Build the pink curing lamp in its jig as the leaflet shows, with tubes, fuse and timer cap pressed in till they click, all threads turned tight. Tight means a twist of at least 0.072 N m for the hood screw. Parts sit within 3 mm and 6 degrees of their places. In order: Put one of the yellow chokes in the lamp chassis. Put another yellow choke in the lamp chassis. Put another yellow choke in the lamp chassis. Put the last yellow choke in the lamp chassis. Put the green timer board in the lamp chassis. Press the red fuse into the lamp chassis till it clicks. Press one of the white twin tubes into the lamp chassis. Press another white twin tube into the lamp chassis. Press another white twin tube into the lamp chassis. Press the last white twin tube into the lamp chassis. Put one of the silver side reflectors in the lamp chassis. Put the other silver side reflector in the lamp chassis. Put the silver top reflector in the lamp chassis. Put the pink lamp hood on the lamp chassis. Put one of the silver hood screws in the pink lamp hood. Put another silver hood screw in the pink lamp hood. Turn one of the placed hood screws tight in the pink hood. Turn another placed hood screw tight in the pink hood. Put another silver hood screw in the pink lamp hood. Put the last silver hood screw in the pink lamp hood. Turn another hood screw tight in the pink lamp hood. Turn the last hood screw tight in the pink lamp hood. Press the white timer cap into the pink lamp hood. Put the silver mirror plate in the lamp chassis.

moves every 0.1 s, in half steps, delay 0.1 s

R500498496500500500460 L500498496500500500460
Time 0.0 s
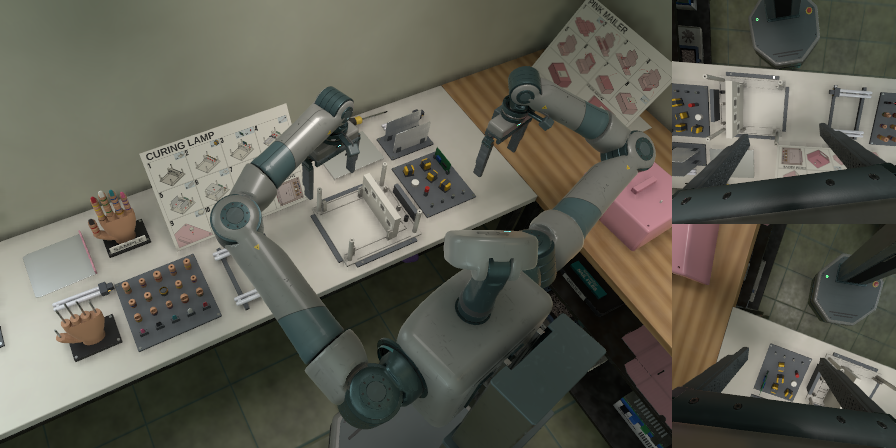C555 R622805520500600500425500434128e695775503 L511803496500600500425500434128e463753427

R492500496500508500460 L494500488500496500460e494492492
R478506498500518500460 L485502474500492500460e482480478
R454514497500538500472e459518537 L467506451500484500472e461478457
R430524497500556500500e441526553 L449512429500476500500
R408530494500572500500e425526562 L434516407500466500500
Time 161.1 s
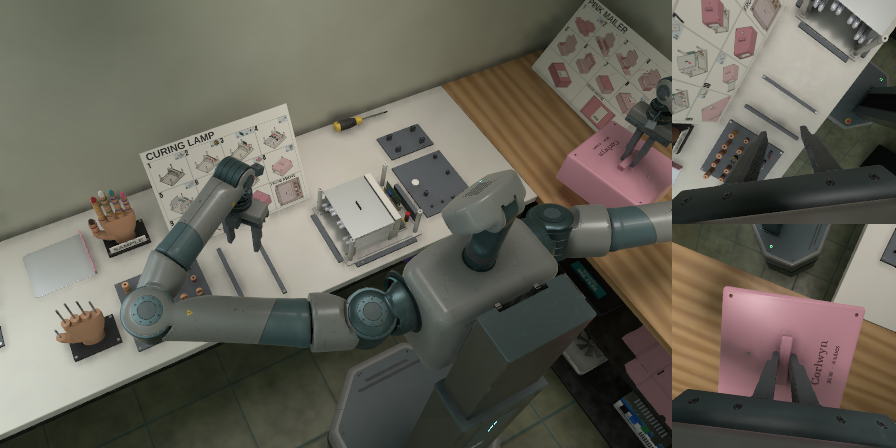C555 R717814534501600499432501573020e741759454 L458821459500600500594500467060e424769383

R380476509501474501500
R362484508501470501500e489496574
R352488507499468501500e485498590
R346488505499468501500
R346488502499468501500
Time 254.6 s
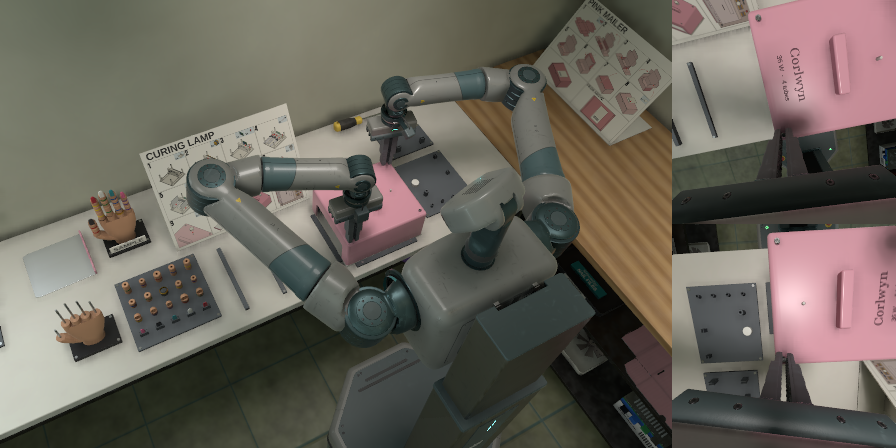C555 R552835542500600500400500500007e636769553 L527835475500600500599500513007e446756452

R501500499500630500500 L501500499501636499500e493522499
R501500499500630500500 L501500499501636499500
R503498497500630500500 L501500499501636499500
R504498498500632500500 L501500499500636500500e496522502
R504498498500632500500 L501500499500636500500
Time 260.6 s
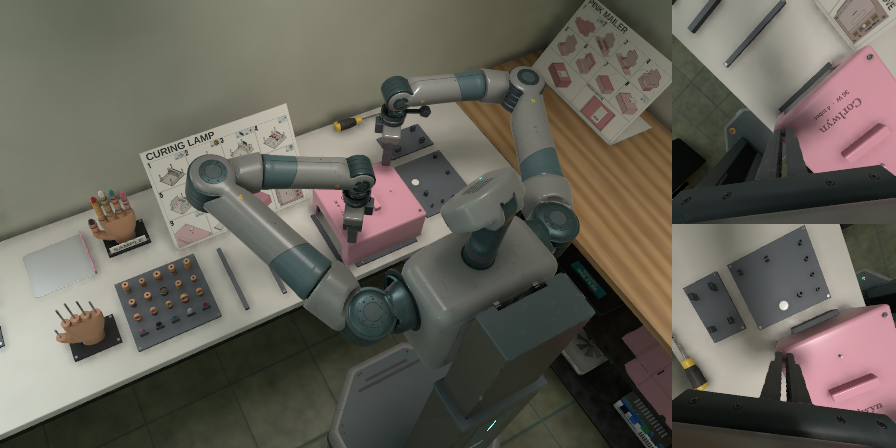C555 R552835543500600500493500400007e636771553 L527835475501600499512501599007e447751451

hold
hold
hold
R500498497500544500500 L500498497501544501500
R500498497500590500500 L500498497503590500500
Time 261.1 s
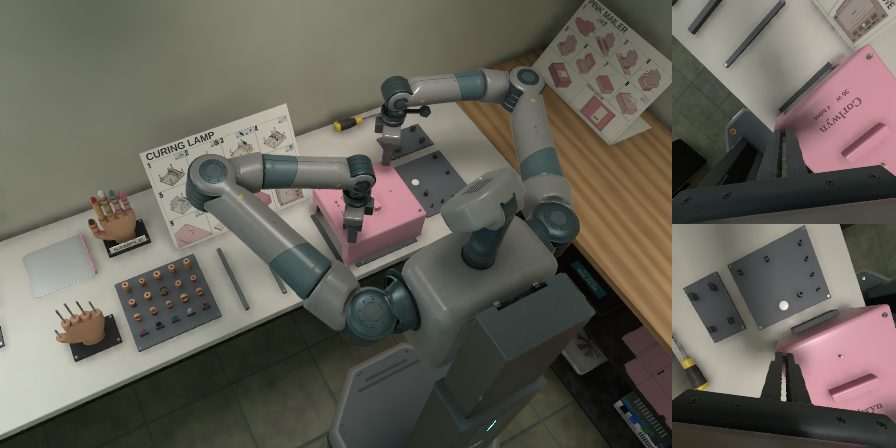C555 R552835543500600500480500402007e636771553 L527835475500600499525501597007e447751451

R500498497500624500500e499492499 L500498497501624499500e494522500
R500498497500634500500 L500498497501632499500
R500498497501634501500 L501498499500634500500
R500498497501636501500 L501498499501636499500e496522502
R501498499500636500500 L501498499501636499500
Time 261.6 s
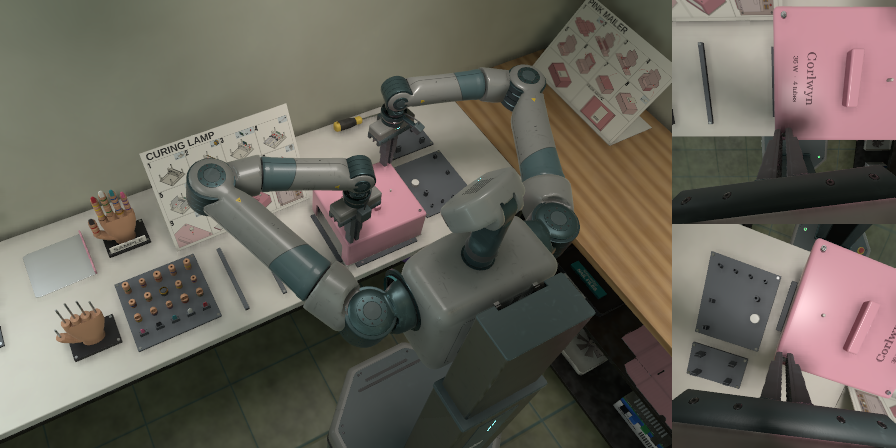C555 R552835542500600500411500454007e636769553 L527835475500600499591500542007e447756452

R501498499500636500500e496488499 L501498499501636499500
R501498499500636500500 L501498499501636499500
R501498499500636500500 L501498499501636499500e497520500
R501498499500636500500 L501498499501636499500
R504498498500636500500 L501498499501634499500
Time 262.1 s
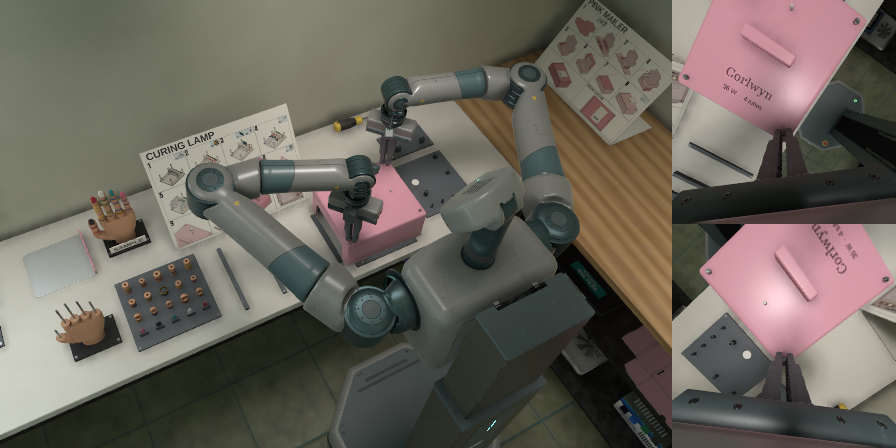C555 R552835542500600500420500560007e636767553 L527835475501600500577499437007e446760452

R504498498501634499500 L501498499501634499500e497522500
R504498498501634499500 L501498499500636500500
R503498497500636500500e499486499 L503498497500636500500
R504498496500636500500 L503498497500636500500
R504498496500636500500 L503498497501636499500e496520499
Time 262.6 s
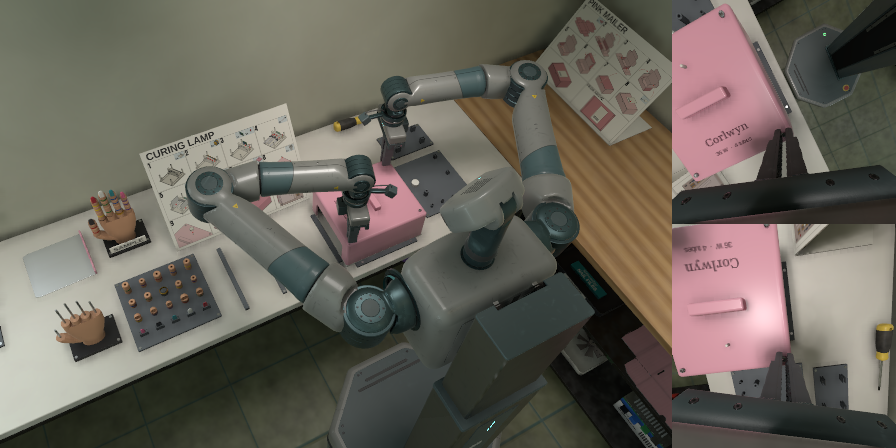C555 R552835543499600500509500600007e636765552 L527835475500600499488499401007e446764453

R504498496499634499500 L503498497501636499500
R504498496499636499500 L503498497501636499500
R503496494499636499500e494488497 L503498497500634500500e497518503
R503496494499636499500 L503498497500634500500
R503496494499634499500 L503498497500636500500
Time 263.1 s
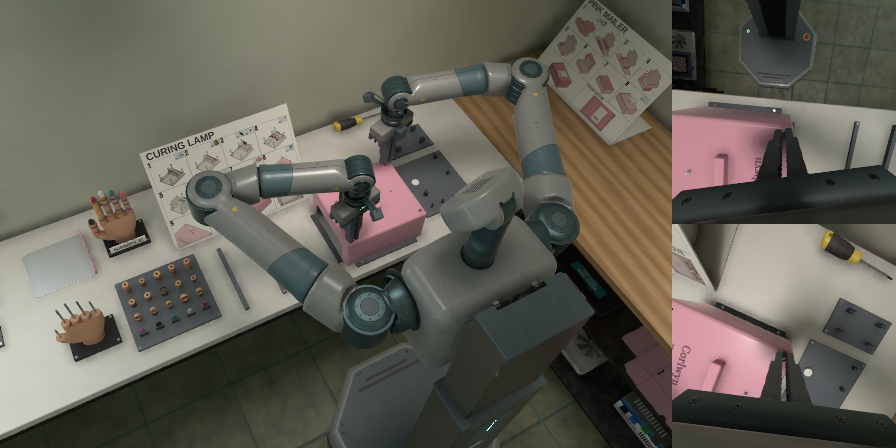C555 R552835543500600500584500554007e636762552 L527835475500600500414500449007e445768453

R503496494500634500500 L501498496501636499500e497518497
R503496494500636500500 L501498496501636499500
R501496493500636500500e494484497 L501498496501634499500
R501496493499636499500 L501498496500636500500
R501496493499634499500 L501498496500636500500e499520501
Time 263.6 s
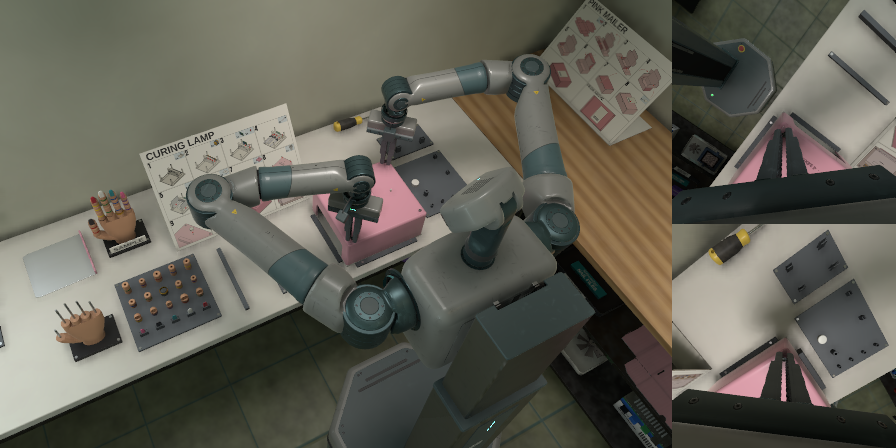C555 R552835543500600501590500457007e636759551 L527835475501600500411501546007e445771453

R501496493500628500500 L501498496500628500500
R501498493500590500500 L501498496500590500500
R500498494500546500510 L500498497500548500510
R500498494499514501508 L500498497500516500508
hold
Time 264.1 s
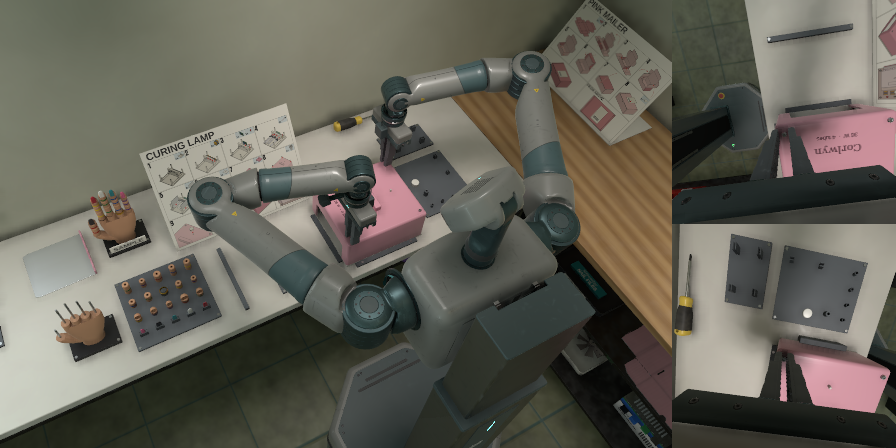C555 R552835543500600500550500414016e636757551 L527835475500600500454501589015e445774454

L501500499
R501498499500492500500 L501500499500492500500
R501498499500454500500 L501500499500454500500e501492499
R501498499500412500500 L501498499500410500500
R501498499500380500500 L501498499500378500500
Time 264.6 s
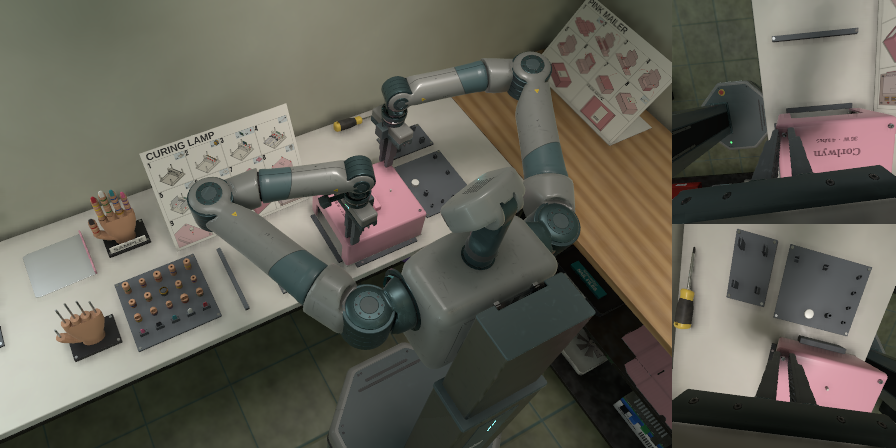C555 R552835542500600500575500433015e636758551 L527836475500600500428501569015e445773454

R501498499500368500500e496514502 L501498499500368500500e500484497
R500498497500364500500 L500498497499366501500
R500498497500364500500 L500498497499364501500
R500498497500364500500 L501498499500364500500e498486496
R501498499500364500500 L501498499500364500500
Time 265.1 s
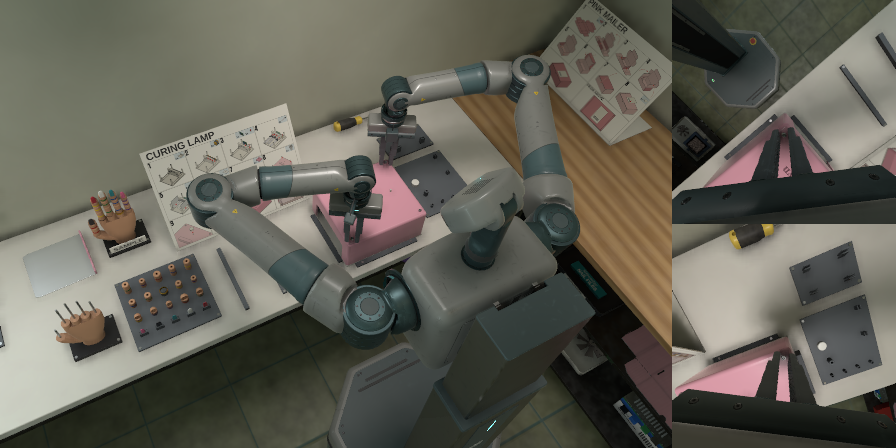C555 R552835542500600499596500528015e636762552 L527836475500600500403500476015e445769453

R501498499501364501500e496512502 L501498499500364500500
R501500499501364501500 L500498497500364500500
R501498499501364501500 L501498499500364500500e498484496
R500498497500366500500 L501498499500364500500
R500498497500366500500 L501498499500364500500
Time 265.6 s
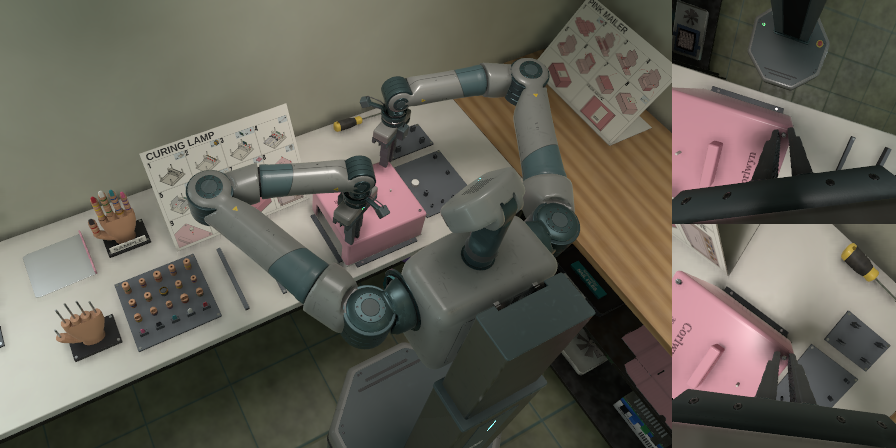C555 R552835542500600500527500596015e636764552 L527835475500600500469500405015e445765453

R500500497500364500500 L501498499500366500500e498484496
R501498499500364500500 L500500497499366499500
R501498499500364500500e499510501 L500498497500364500500
R501498499500364500500 L500498497499364501500
R501498499500364500500 L501498499499364501500e504478498
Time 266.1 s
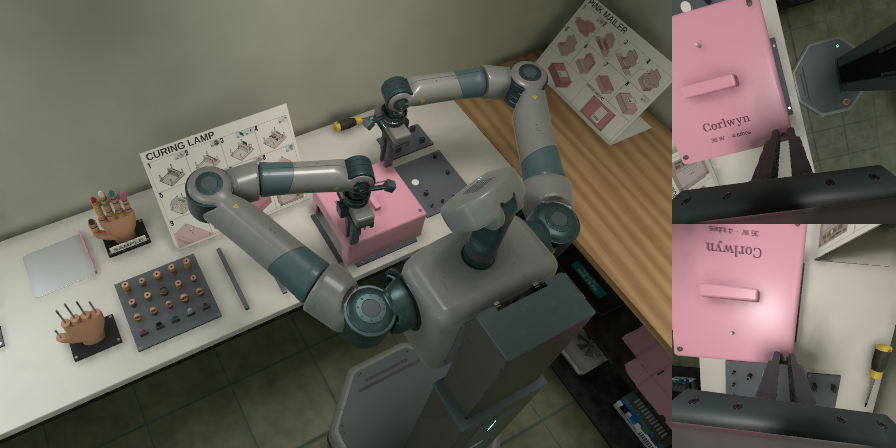C555 R552835542500600500433500574015e636767553 L527835475500600500564499423015e446762452

R501498499500364500500 L501500499500364500500
R501498499500366500500e494508500 L501498499500364500500
R500498497500366500500 L501498499500364500500
R500498497500364500500 L501498499500366500500
R500498497500364500500 L501498499499366501500e501484499
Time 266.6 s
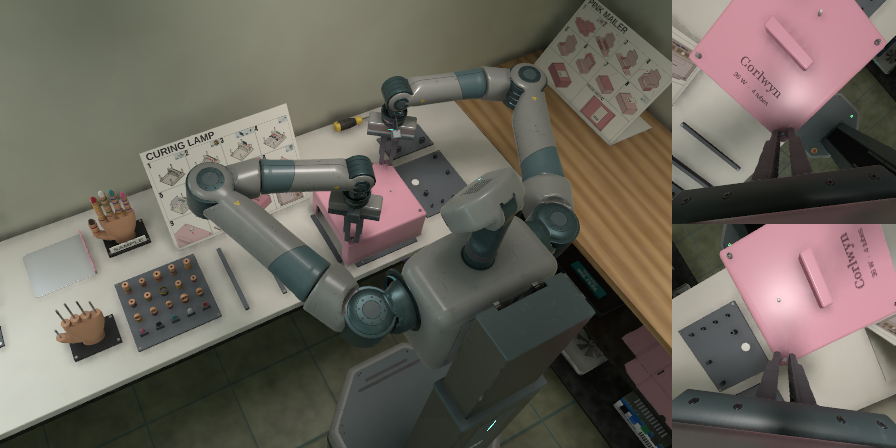C555 R552835542500600500402500482015e636769553 L527835475501600500599499514015e446758452

R501498499500364500500 L501498499499364501500
R501498499500364500500 L501498499499364501500
R501500499500364500500e497506500 L500500497499364501500e503480497
R501498499500364500500 L500498497500364500500
R501498499501372501500 L500498497500372500500
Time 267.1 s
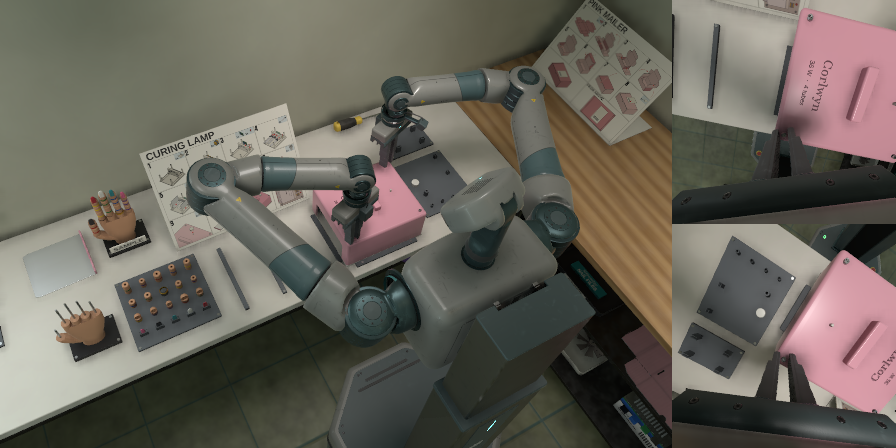C555 R552835542500600499463500407015e636770553 L527836475501600499540500592015e447753451

R500498497501410501500 L500498497500410500500
L501498499499452501500
R501498499501486499500
R501498499501496499485 L501500499500498500485
hold
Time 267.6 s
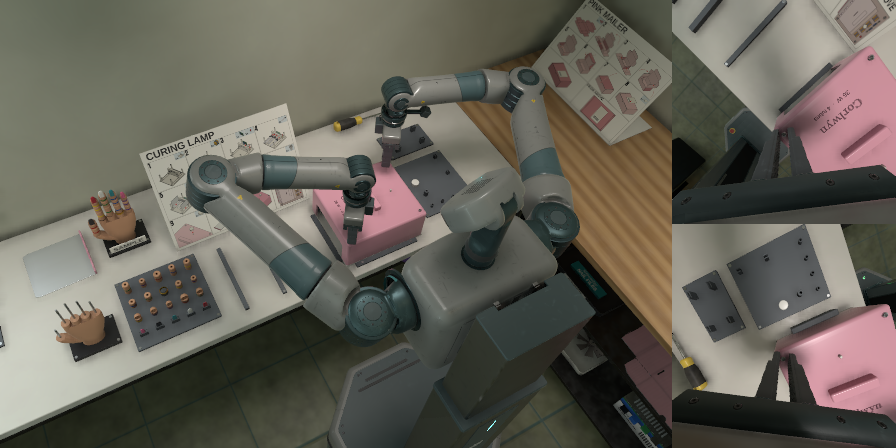C555 R552835543500600500493500400008e636771553 L527835475501600499511501599007e447752451

R500498497500500500500
hold
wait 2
R500498497500546500500 L500500497501544501500
R500498497500590500500 L500500497501590501500e500510503
R500498497500626500500e500494500 L500500497500624500500
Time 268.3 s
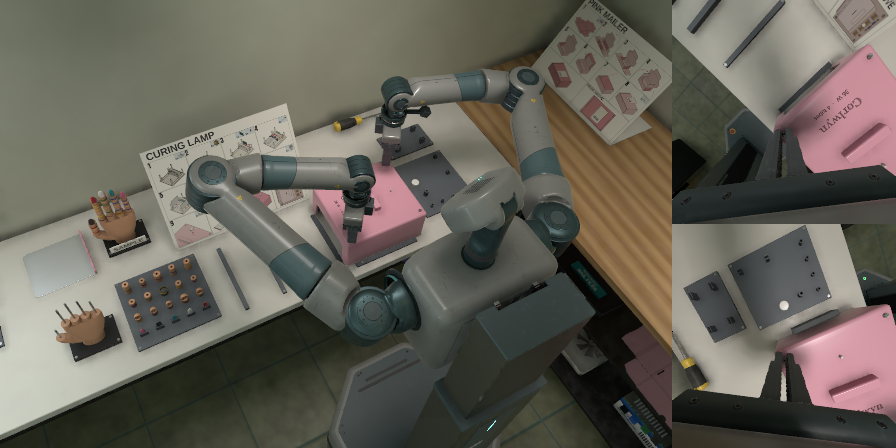C555 R552835543500600500471500404008e636771553 L527835475500600500532500595007e447753451

R500498497500634500500 L500498497500634500500
R500498497500636500500 L500498497501636499500
R500498497500636500500e496490499 L501498499501636499500
R501498499500636500500 L501498499501636499500e493524499
R501498499501636501500 L501498499501636499500
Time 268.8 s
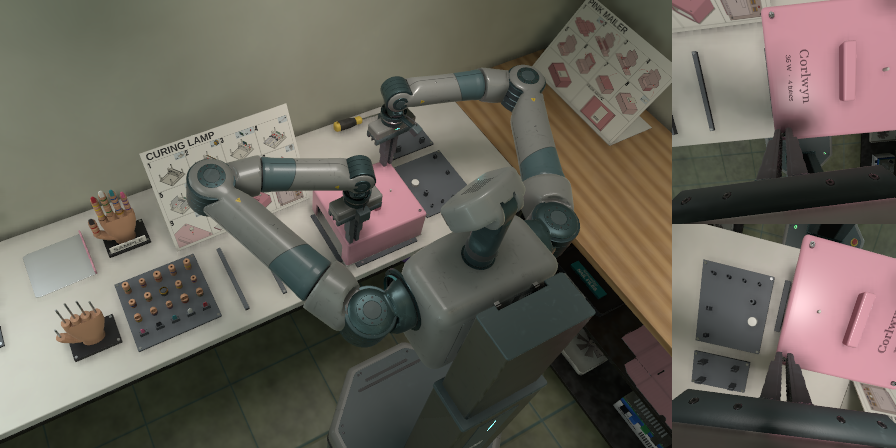C555 R552836542500600500404500473008e636769553 L527835475500600499597500523007e446757452

R501498499501636501500 L501498499501636499500e497518500
R501498499500636500500 L501498499501636499500
R501498499500636500500 L501498499501636499500
R503498497500634500500 L501498499501636499500e497522500
R504498498500634500500e499488499 L501498499500636500500
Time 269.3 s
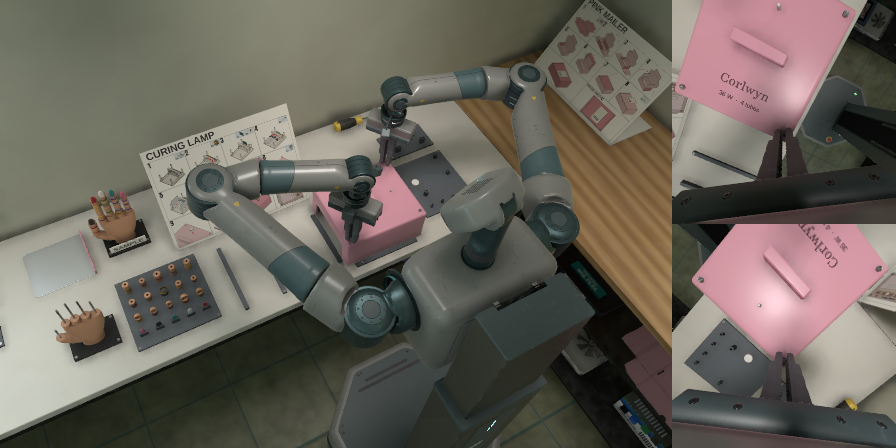C555 R552836542500600500420500560008e636767553 L527835475501600500578499437007e446761452

R504498498500636500500 L501498499500636500500
R504498498500636500500 L501498499501636499500
R504498496500636500500 L503498497501636499500e496520499
R504498496499636499500 L503498497501636499500
R504498496499636499500e491486498 L503498497500636500500
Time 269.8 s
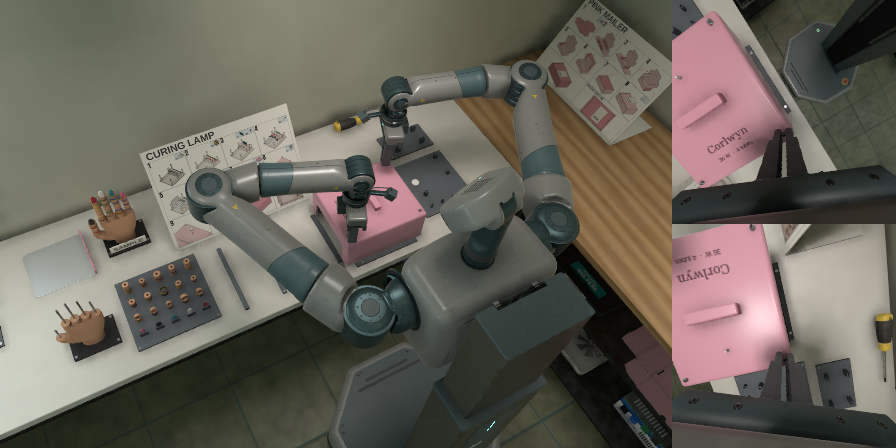C555 R552836543499600500508500600008e637765552 L527836475501600500487500401007e445765453

R504498496499636499500 L503498497500636500500
R504496496499636499500 L503498497500634500500e500516503
R503496494499636499500 L503498497501634499500
R504496493499634499500 L503498497501636499500
R504496493499634499500 L501498496501636499500e499518499
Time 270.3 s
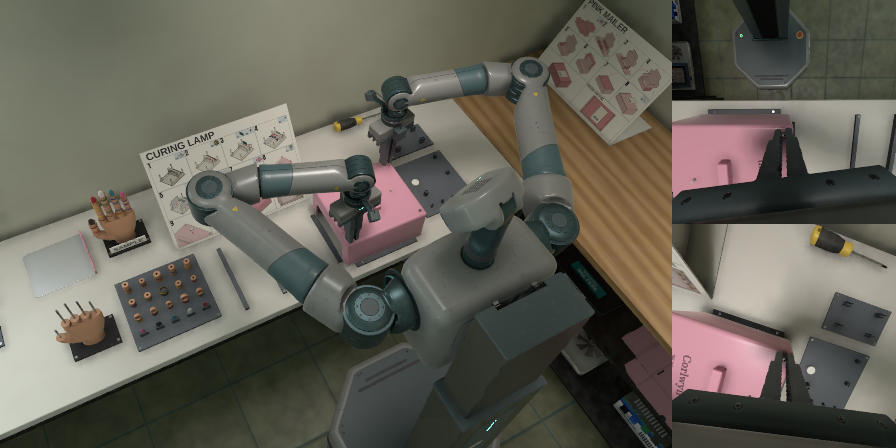C555 R552836543500600500593500536008e637762552 L527836475500600500405500467007e445769453

R503496494500634500500 L501498496501636499500
R501496493500636500500 L501498496500636500500
R501496493499636499500e491484498 L501498496500636500500
R501496493499636499500 L501498496500636500500
R501496493499628499500 L500498497501628499500e497516497
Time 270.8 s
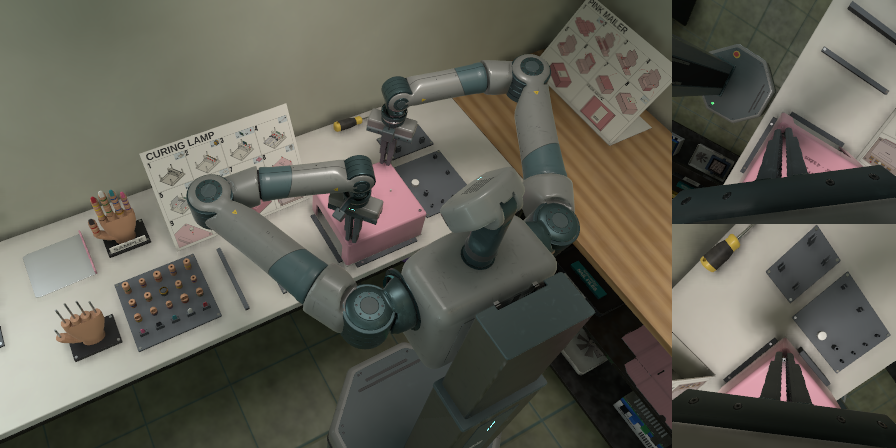C555 R552836543500600500580500440008e636759551 L527836475500600499423501563007e445773454

R501498493500590500500 L500498497501590499500
R500498494500546500510 L500498497500548500510
R500498494500514500507 L500500497500516500508
hold
L501500499
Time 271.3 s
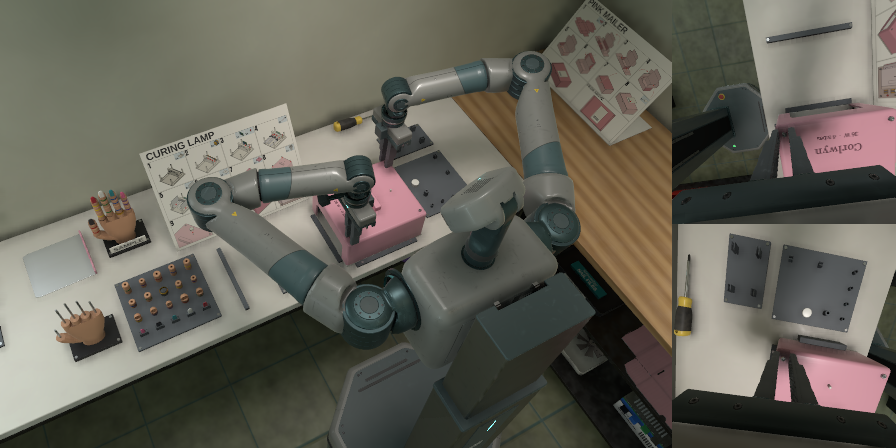C555 R552836542500600501550500413015e636757551 L527836475501600499454501589015e445774454

R501498499500492500500 L501498499500492500500
R501498499500454500500 L501498499500454500500
R501498499500412500500 L501498499500410500500
R501498499500380500500 L501498499499378501500e501484499
R501498499500368500500 L501498499499368501500
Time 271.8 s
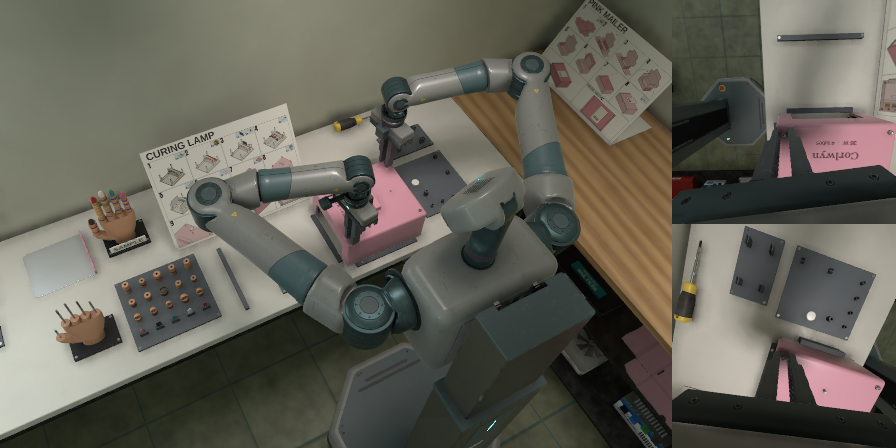C555 R552836543500600500575500433015e636759551 L527836475501600500428501570015e445773453

R500498497500366500500e496512502 L501498499499366501500
R500498497500364500500 L500498497499364501500
R500498497500364500500 L500498497500364500500
R501500499500364500500 L500498497500364500500e501486496
R501498499500364500500 L501498499500364500500
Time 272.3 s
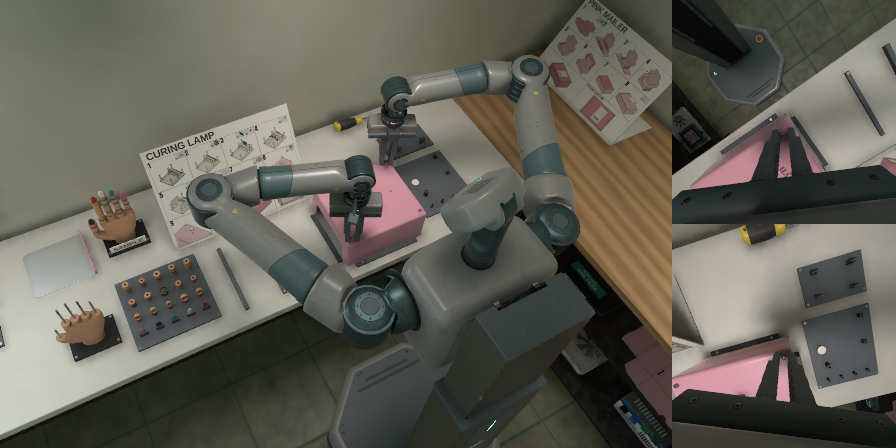C555 R552836542500600500593500537015e636762552 L527836475501600500406501467015e445769453

R501498499500364500500 L501498499499364501500
R501498499500364500500e497512503 L501498499499364501500e500484497
R500498497500364500500 L501498499500364500500
R500500497500366500500 L501498499500364500500
R500498497500366500500 L500500497500366500500e500484494
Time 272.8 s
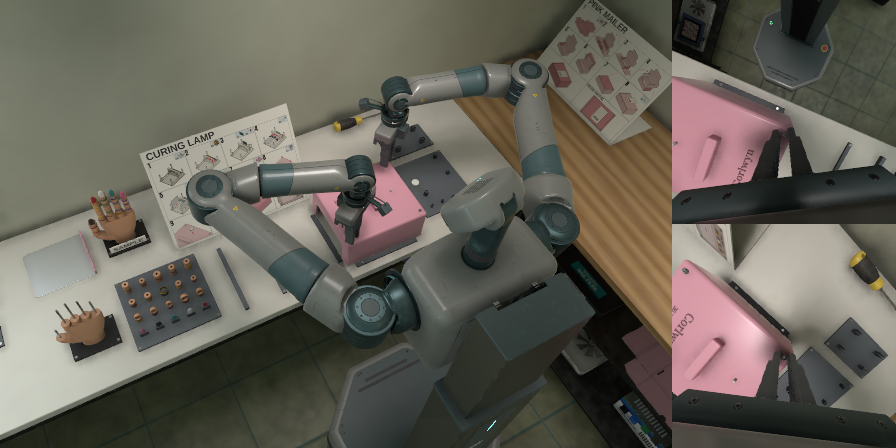C555 R552836543500600500527500596015e636765552 L527836475500600500469500405015e445765453

R501498499500364500500 L500500497500366500500
R501498499500364500500e501508501 L501498499499364501500
R501498499500364500500 L501498499499364501500
R501498499500364500500 L501498499500364500500
R501498499500364500500 L500500497500364500500e498484493
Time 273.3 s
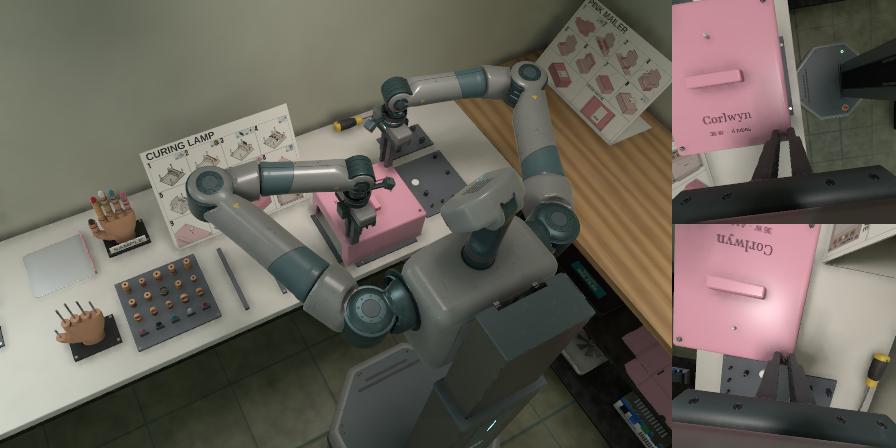C555 R552836542500600500426500567015e636767553 L527836475500600499571499430015e446762452

R500498497500364500500 L500498497500364500500
R500498497500364500500 L501498499499364501500
R501498499500364500500e496508502 L501498499499364501500e504482498
R501498499500366500500 L501498499499366501500
R501498499500366500500 L501498499501366501500
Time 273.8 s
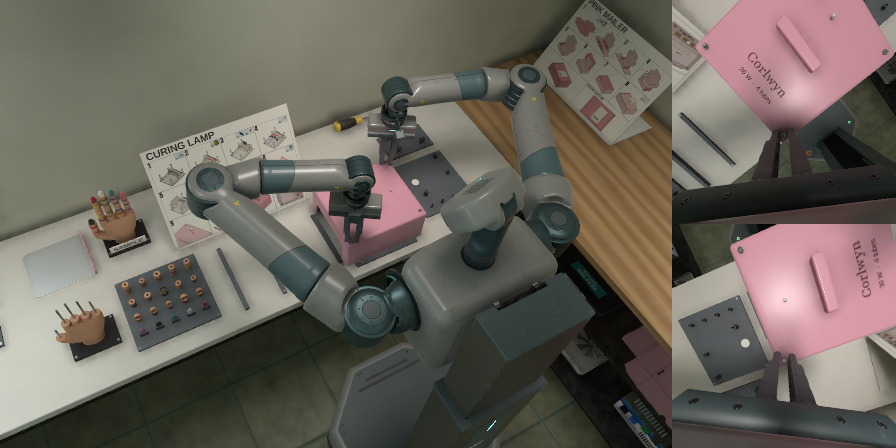C555 R552836543500600500404500472015e636769553 L527836475501600499597500524015e446757452

R500498497500364500500 L501498499500364500500e501486496
R500500497500364500500 L501498499499364501500
R501498499500364500500e494506500 L499498499499364501500
R501498499500372500500 L500498497499372501500
R501498499500410500500 L500500497500410500500
